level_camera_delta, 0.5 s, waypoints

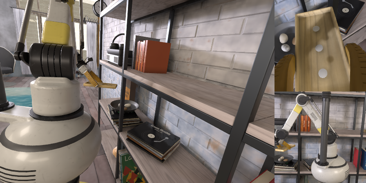R -248 250 955, 71 71 -3, 2 -6 -100, 96. Camera 572, 3 28 96, 100 -10 0

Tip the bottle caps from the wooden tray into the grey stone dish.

R544555541469471499490
